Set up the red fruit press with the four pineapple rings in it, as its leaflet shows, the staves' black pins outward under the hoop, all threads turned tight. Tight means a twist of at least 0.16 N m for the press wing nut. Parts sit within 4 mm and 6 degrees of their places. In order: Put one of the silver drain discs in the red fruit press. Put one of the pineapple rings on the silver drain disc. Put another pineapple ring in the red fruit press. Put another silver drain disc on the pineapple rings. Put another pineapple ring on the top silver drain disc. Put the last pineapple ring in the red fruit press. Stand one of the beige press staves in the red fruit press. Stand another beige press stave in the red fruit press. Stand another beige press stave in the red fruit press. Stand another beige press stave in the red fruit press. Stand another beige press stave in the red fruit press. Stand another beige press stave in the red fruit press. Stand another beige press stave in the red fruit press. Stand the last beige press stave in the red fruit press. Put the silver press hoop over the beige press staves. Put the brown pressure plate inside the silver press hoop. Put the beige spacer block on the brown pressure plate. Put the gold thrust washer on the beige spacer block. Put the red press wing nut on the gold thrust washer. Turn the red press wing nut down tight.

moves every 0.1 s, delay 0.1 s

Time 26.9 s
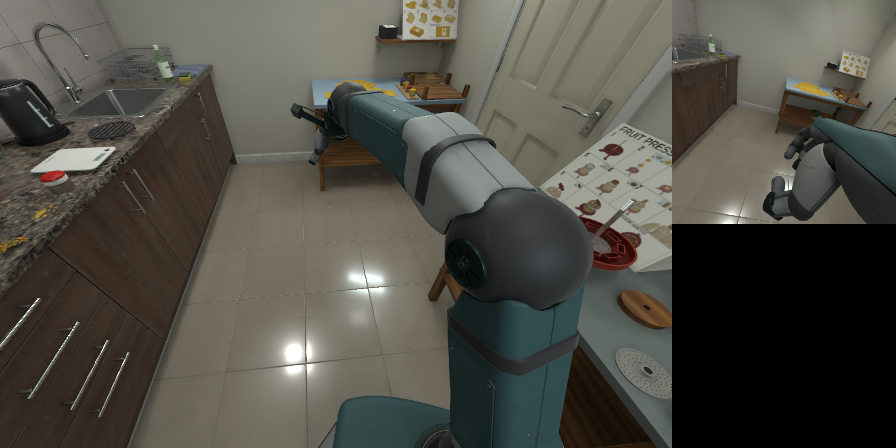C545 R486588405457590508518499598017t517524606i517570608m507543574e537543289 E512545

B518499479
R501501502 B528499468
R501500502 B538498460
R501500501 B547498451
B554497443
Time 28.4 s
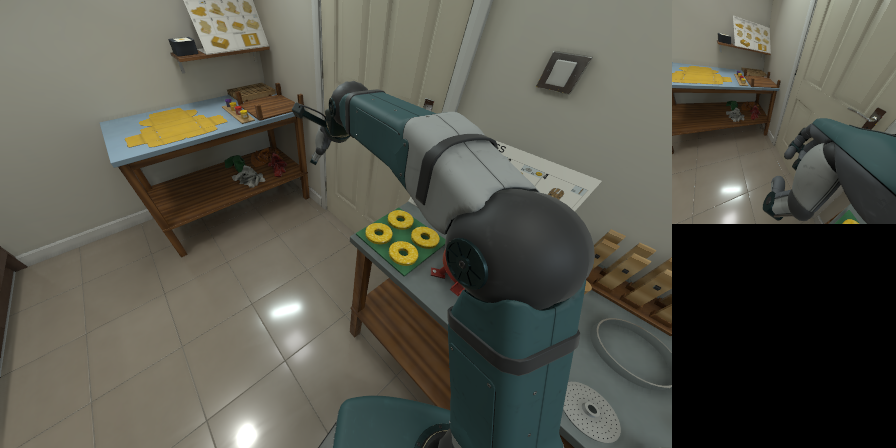C545 R486588405457590508518499598017t517524606i517570608m507543574e538543291 E512545

R499499498 B533498467
B523499476
R500499498 B513499488
R498500499
R499499499
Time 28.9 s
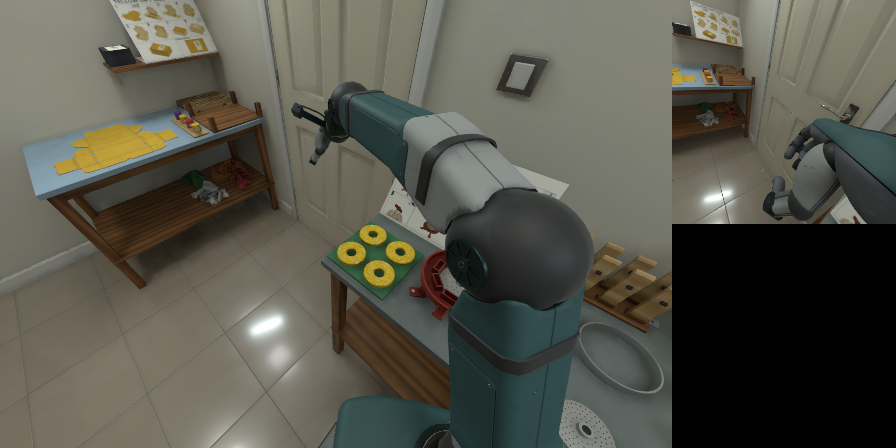C545 R486588405457590508518500598017t517524606i517570608m507543574e537543288 E512545

hold
hold
hold
hold
hold
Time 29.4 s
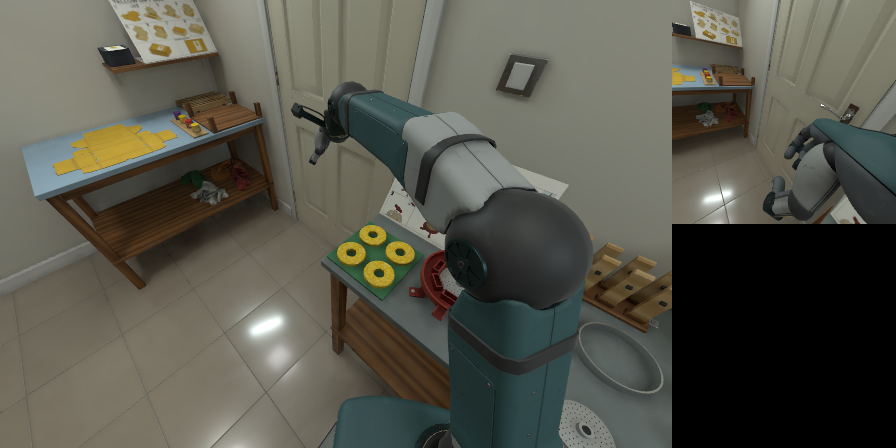C545 R486588405457590508518499598017t517524606i517570608m507543574e537543289 E512545

hold
hold
B500500500
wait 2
Re500496500
Re500493500
R500501500e500491500
Re500485500
